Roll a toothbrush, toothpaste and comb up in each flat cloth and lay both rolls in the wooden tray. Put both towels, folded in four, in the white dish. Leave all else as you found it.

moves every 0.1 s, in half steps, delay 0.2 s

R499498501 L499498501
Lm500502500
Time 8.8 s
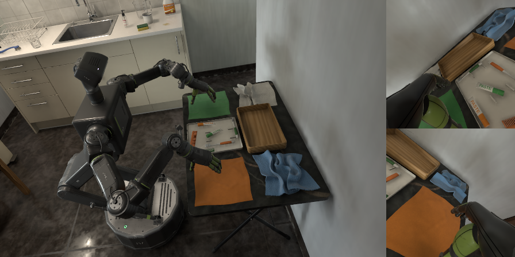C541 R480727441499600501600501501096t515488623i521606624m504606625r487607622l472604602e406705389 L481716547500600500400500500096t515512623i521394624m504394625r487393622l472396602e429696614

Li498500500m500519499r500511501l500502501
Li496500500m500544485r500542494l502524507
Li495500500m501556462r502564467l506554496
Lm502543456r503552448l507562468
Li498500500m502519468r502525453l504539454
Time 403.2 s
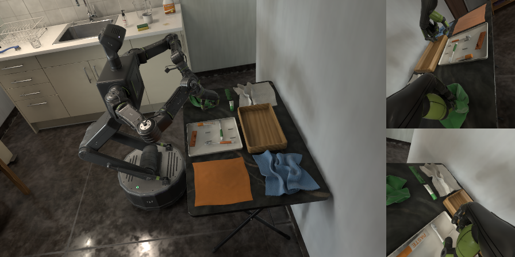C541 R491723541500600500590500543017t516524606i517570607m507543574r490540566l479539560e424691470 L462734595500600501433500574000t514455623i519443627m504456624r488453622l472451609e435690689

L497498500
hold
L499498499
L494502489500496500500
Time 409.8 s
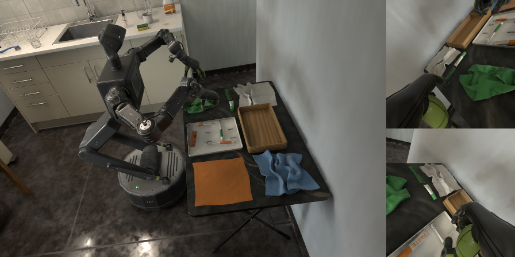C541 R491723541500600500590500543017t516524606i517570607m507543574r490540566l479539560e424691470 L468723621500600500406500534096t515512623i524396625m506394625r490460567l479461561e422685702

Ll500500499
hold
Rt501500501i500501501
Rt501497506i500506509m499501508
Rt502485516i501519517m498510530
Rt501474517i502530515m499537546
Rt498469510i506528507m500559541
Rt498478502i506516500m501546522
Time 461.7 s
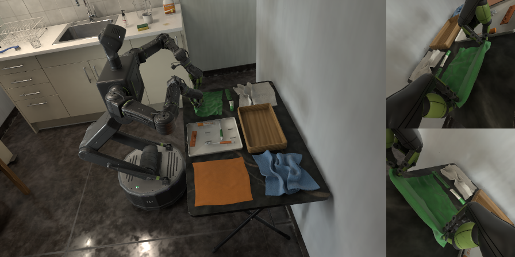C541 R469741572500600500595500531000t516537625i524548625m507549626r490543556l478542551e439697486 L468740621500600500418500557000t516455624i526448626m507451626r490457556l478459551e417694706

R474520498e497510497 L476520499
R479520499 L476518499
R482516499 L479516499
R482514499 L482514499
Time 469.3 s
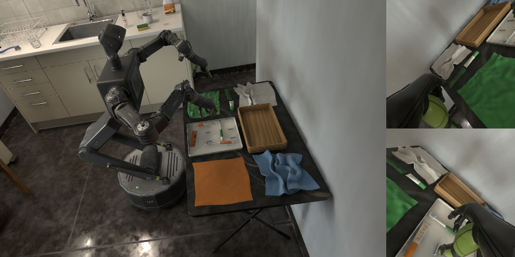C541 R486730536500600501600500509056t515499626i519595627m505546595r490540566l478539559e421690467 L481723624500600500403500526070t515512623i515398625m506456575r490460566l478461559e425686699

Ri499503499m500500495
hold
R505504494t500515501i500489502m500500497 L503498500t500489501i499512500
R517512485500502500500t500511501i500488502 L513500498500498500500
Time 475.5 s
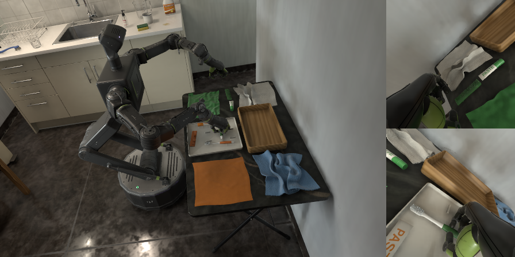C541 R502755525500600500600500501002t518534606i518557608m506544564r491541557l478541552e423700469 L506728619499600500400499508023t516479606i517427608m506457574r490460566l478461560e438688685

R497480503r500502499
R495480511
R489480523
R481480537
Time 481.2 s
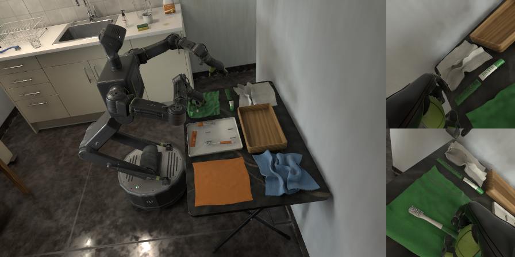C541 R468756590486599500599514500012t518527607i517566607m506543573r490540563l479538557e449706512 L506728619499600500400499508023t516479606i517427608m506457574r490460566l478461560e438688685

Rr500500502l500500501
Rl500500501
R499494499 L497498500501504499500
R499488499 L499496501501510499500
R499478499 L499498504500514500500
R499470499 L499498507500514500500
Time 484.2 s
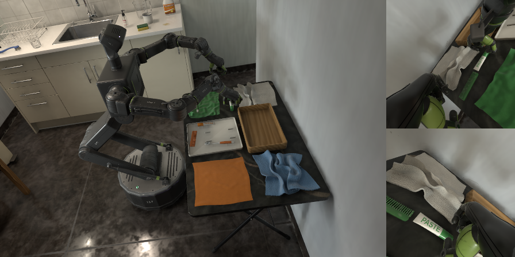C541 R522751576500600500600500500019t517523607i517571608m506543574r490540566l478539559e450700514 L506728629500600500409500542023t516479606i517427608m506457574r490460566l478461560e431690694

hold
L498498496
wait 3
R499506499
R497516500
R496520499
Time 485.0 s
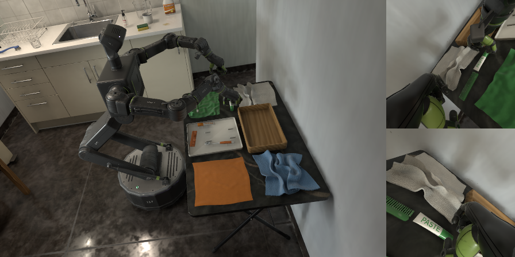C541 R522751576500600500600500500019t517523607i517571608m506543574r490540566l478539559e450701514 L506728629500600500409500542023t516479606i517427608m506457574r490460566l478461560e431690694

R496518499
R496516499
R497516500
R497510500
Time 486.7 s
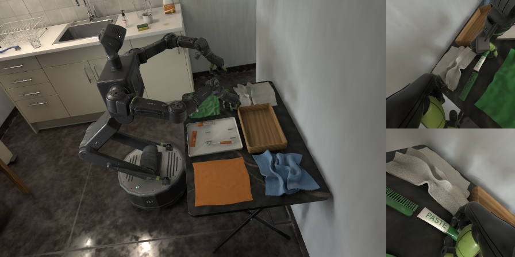C541 R522758577500600500600500500011t517525607i518559608m506543574r490540566l478539559e450704514 L506728629500600500409500542023t516479606i517427608m506457574r490460566l478461560e431690694

Ri500495500
Rt500502499i500499499
Rt500505499i500498498m500500498r500500498l501501499
Rt501508498i501496497m500500497r500500497l501500497
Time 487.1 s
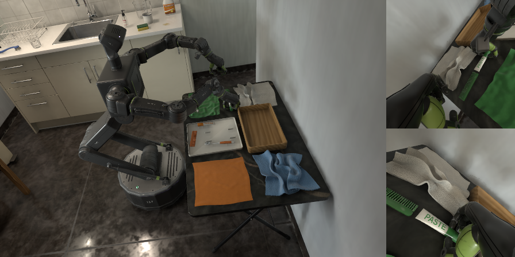C541 R522758577500600500600500500010t517524607i519556608m506543574r490540566l478539559e450704514 L506728629500600500409500542023t516479606i517427608m506457574r490460566l478461560e431690694

Rt501506498i501495497
Rt501506498i502492497m500500497r500500497l501500497
Rt500504498i501492496m500500497r500500497l501501497
Rm500500497
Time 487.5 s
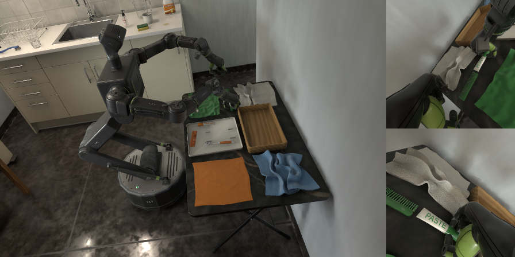C541 R522758577500600500600500500006t518529607i519558608m507543571r490540563l479539556e450704514 L506728629500600500409500542023t516479606i517427608m506457574r490460566l478461560e431690694

Rm500500497r500500497l500500498
Rm500500497r500500497l500500498
hold
R499494499m500500497r500501498l500501498
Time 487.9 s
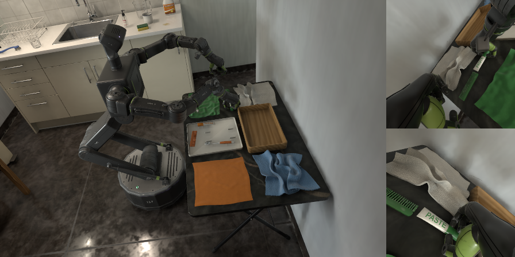C541 R522757577500600500600500500006t518530607i518558609m507543567r490540559l479540553e450704514 L506728629500600500409500542023t516479606i517427608m506457574r490460566l478461560e431690694

R499486499
R499478499
R499476499i502491495m500501498r499501499l500501499
R497478497
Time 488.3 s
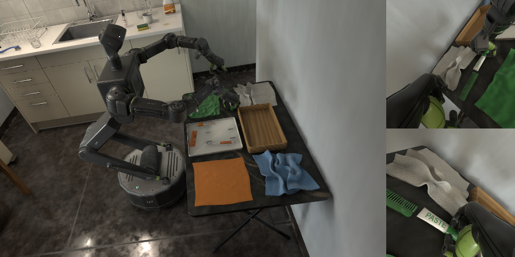C541 R522755577500600500600500500006t518530607i518558609m507543564r491541558l479541551e450703514 L506728629500600500409500542023t516479606i517427608m506457574r490460566l478461560e431690694

R497480497
R492480500m500501499r500501499
R482482505499500504500e501482499
R466482507499500507500
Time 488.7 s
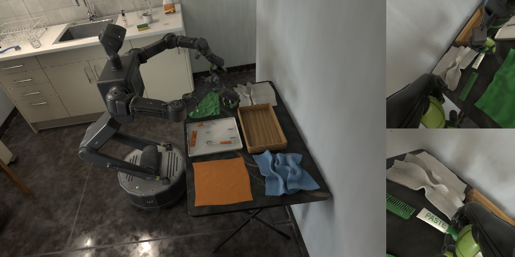C541 R521751577500600500600500500006t518530607i519558609m507545563r490542557l478541551e450701513 L506728629500600500409500542023t516479606i517427608m506457574r490460566l478461560e431690694

R449482510502500507500
R438482513502500507500
R430486516499500507500
R428488518499500507500
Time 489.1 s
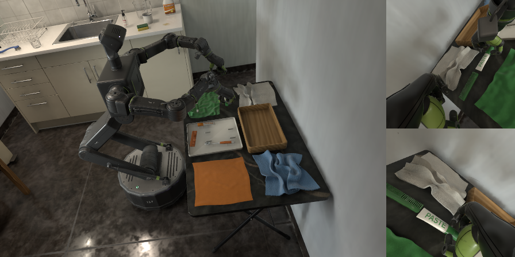C541 R511748579495600500600505500007t518530607i519558609m507545562r490542556l478541551e450699511 L506728629500600500409500542023t516479606i517427608m506457574r490460566l478461560e431690694

R430492516500500508500
R434496515500500508500
R437498515500500508500e500498500
R435502516500500508500e500500500
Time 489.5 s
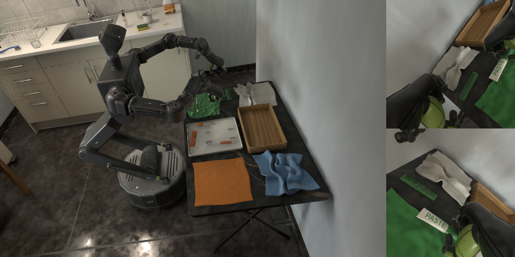C541 R496746583490599500599510500007t518530607i519558609m507545562r490542556l478541551e449699509 L506728629500600500409500542023t516479606i517427608m506457574r490460566l478461560e431690694

R435504516499500507500e500506503
R435506516499500507500e502504507
R442506514502500507500t499502497r500501499
R454508511500500508500
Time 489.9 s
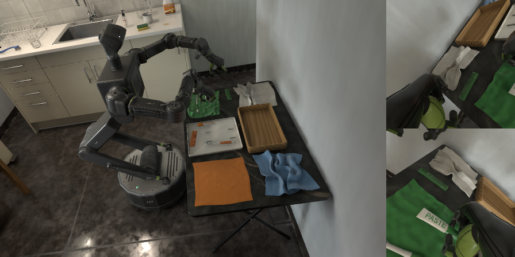C541 R481748587485599500599515500007t518530607i519558609m507545562r490542556l478541551e449700510 L506728629500600500409500542023t516479606i517427608m506457574r490460566l478461560e431690694

R465510508500500508500
R479510505500498506500
R490510502
R496510499
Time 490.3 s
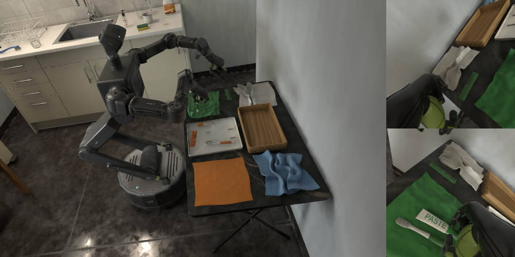C541 R474750589480598500598520500007t517529606i519558608m507545562r490543556l478541551e449702511 L506728629500600500409500542023t516479606i517427608m506457574r490460566l478461560e431690694

R497512497
R499510499
R499504499
hold
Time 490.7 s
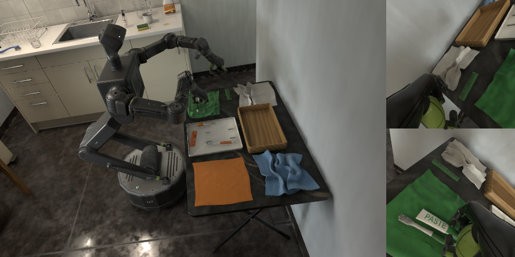C541 R473753589479598500598521501007t517529606i519558608m507545562r490543556l478541551e449703511 L506728629500600500409500542023t516479606i517427608m506457574r490460566l478461560e431690694

hold
R499500499
R498504496
R498506496
R497506497
R499504499
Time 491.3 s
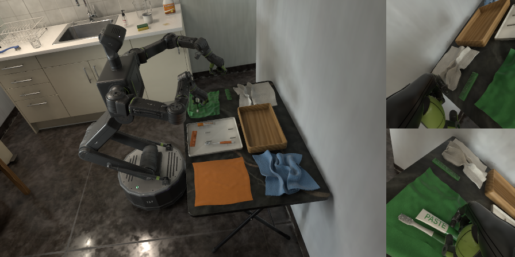C541 R473754588479598500598521501007t517529606i519558608m507545562r490543556l478541551e449704511 L506728629500600500409500542023t516479606i517427608m506457574r490460566l478461560e431690694

R500504497
hold
R497500497
hold
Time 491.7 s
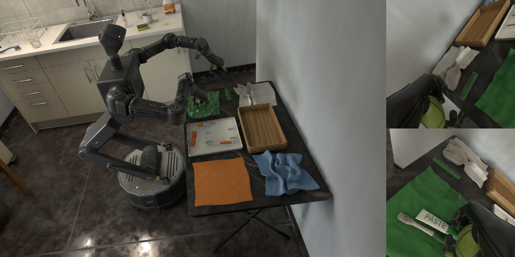C541 R473755588479598500598521501007t517529606i519558608m507545562r490543556l478541551e449705510 L506728629500600500409500542023t516479606i517427608m506457574r490460566l478461560e431690694

hold
Rt499502499i501493496
Rt500501500i500498499
Rt500499500i500501500
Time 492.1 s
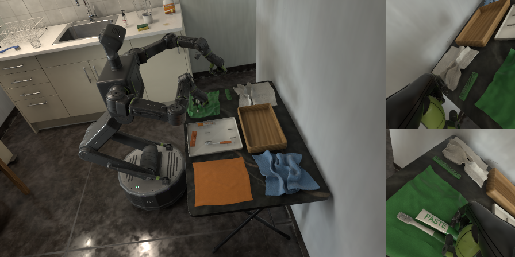C541 R473755588479598500598521501007t517529606i519558608m507545562r490543556l478541551e449705510 L506728629500600500409500542023t516479606i517427608m506457574r490460566l478461560e431690694

Rt500497500i500503500
Rt500494499i500505499
Rt500492501i499510499m500499505r500498504l500500503
Rt500497499i499508499m500498507r500499503l500499503
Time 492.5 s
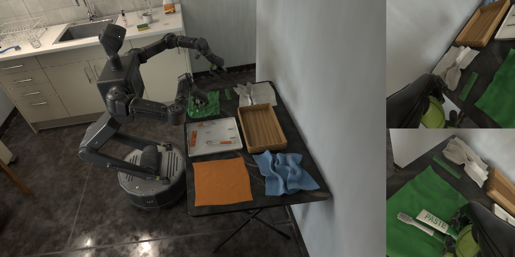C541 R473755588479598500598521501012t517526607i518561608m507545562r490543556l478541551e449705510 L506728629500600500409500542023t516479606i517427608m506457574r490460566l478461560e431690694

Rt500502500m500499508r500498507l501498506
Ri499501500m500500506r500499504l500499504
Rm500500505l500500503
Ri500499500r500500502l500500503
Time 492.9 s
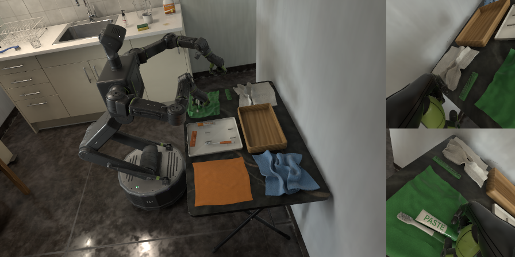C541 R473755588479598500598521501017t517524607i517569608m507544571r490541562l479540556e449705510 L506728629500600500409500542023t516479606i517427608m506457574r490460566l478461560e431690694

Rr500500502l500500502
hold
Rr500500502l500500501
R499496499r500500502
R499490499
R499484499l501499501
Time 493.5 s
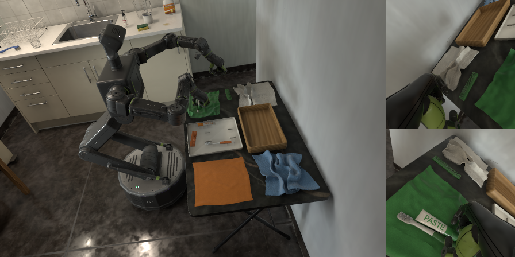C541 R473755588479598500598521501015t517526607i517568608m507543574r490540565l478540559e449705510 L506728629500600500409500542023t516479606i517427608m506457574r490460566l478461560e431690694

R499474499
R499466499
R497466497
R498468496
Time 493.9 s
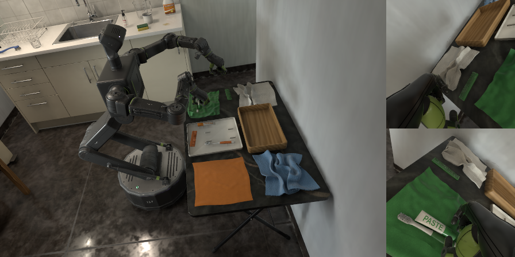C541 R473751588479598500598521501015t517526607i517568608m507543574r490540566l479539560e449702510 L506728629500600500409500542023t516479606i517427608m506457574r490460566l478461560e431690694

R498468493501494496500 L503502491500490500500
R494472486501488493500 L508508486500480500500
R492476476503486491500 L515516476500476500500
R491476469503484491500 L523522467500474500500e530502462
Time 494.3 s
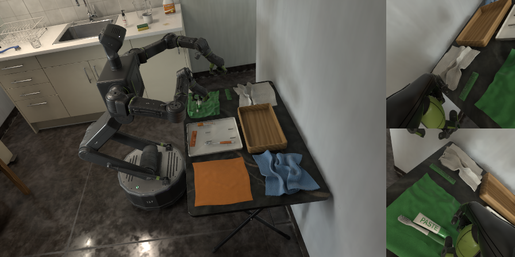C541 R473745587481598500598519504015t517526607i517568608m507543574r490540566l479539560e449699508 L507729628500600500407500537023t516479606i517427608m506457574r490460566l478461560e433690692

R490476461501484490500 L529528461501474499500e533500457
R490476452501486490500e479484444 L530532460501474499500
R486478445501486493500 L527534462501476499500
R484476438503484491500 L524534465501476499500
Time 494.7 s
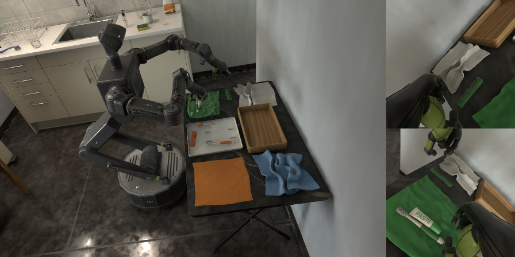C541 R472740580489599499598511516015t517526607i517568608m507543574r490540566l479539560e445697497 L512735621500600500402500518023t516479606i517427608m506457574r490460566l478461560e440691683

R482480431503484491500 L518534475500474500500
R482482426500484492500 L511530483499476499500
R481480421500486492500 L504528493500486497500
R482482426501486493500 L500524497
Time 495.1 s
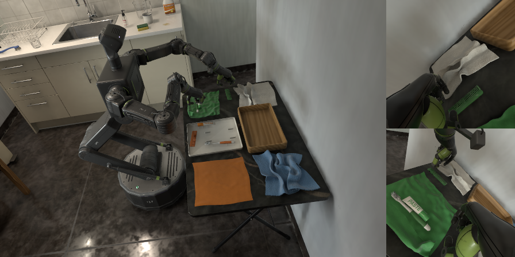C541 R469735566495600500596505527015t517526607i517568608m507543574r490540566l479539560e435695480 L517742614499600500400499499023t516479606i517427608m506457574r490460566l478461560e444695674

R489488454501492496500 L499524501
R495496485 L499524501500500500500
R499498501500500500500 L500524503
L499522501
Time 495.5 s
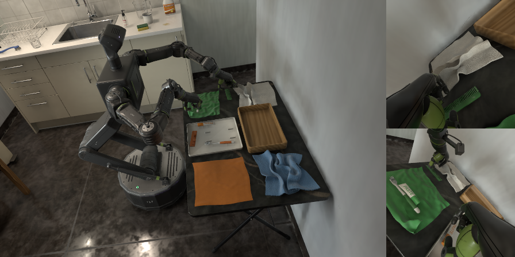C541 R466733553500600500594500534015t517526607i517568608m507543574r490540566l479539560e424694470 L518748613500600500400500496023t516479606i517427608m506457574r490460566l478461560e445698673

R499498501 L497512500
hold
hold
hold
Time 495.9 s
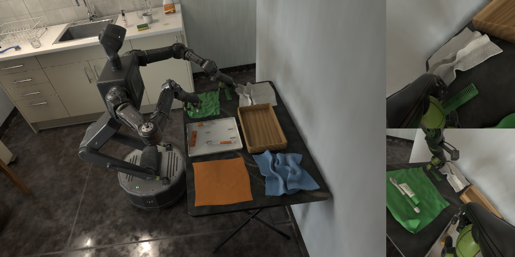C541 R466733553500600500594500534015t517526607i517568608m507543574r490540566l479539560e424695470 L518752613500600500400500495023t516479606i517427608m506457574r490460566l478461560e445699672

hold
hold
L499498501
R497500503 L499498504
hold
R499498501
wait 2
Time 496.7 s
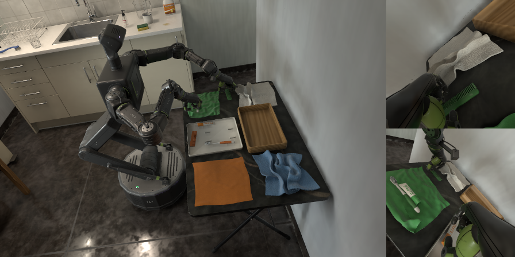C541 R466733553500600500594500534015t517526607i517568608m507543574r490540566l479539560e424695470 L518752614500600500400500495023t516479606i517427608m506457574r490460566l478461560e444699673

L499504499
L499510499
L501512499500498500500
L501512499
L499514499500498500500
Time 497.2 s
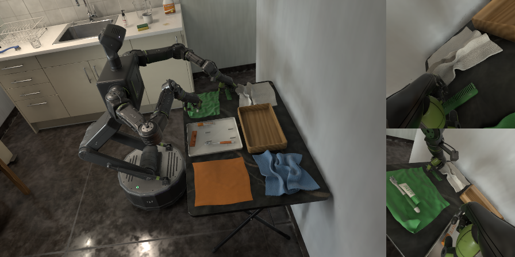C541 R467733553500600500594500534015t517526607i517568608m507543574r490540566l479539560e424695470 L518754614500600500400500495023t516479606i517427608m506457574r490460566l478461560e445700672

L500512500
L500506500
hold
hold
